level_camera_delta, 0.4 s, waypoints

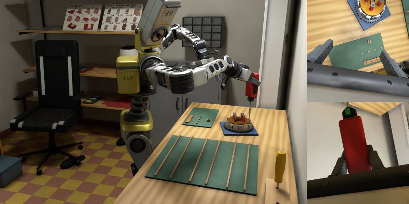R 454 353 1400, 77 49 40, -46 0 89, 42. L 316 416 1710, 30 90 -32, -73 0 -68, 110. Base. Camera 640, 0 30 95, 100 1 0

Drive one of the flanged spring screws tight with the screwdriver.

R506505591500486500483 L500499500500500500500
